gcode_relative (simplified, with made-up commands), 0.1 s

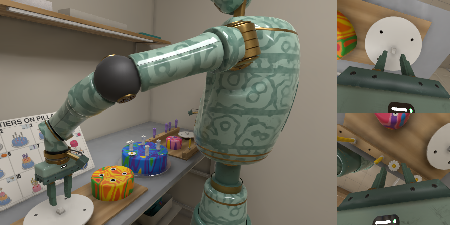R 165 -419 885, 12 8 -99, 49 -87 -1, 42. L 487 365 895, 0 0 -100, 27 96 0, 36. Base. Camera 55 821 1292, 24 -95 -21, -97 -26 6

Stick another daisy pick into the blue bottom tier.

T1 G91 G1 X0.3 Y0.6 Z-7.3
